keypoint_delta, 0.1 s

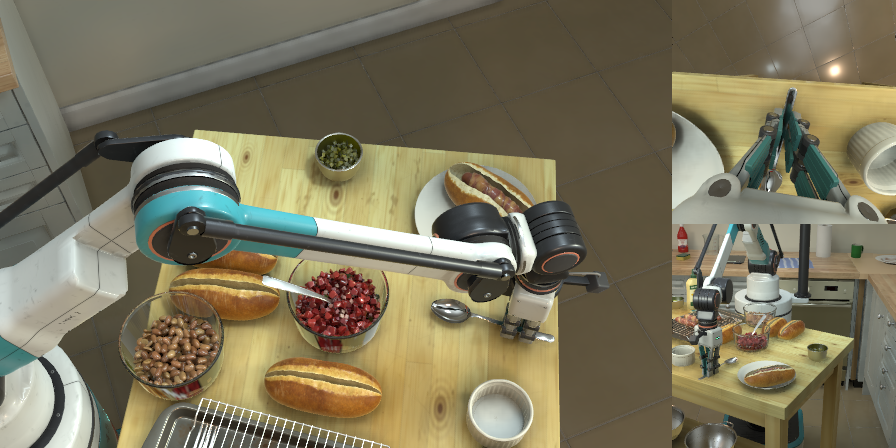R 258 1232 584, 0 100 0, -28 0 -96, 10. Camera 1252, -1 85 53, 100 1 0

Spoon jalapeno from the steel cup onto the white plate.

R500496500497499490503499510
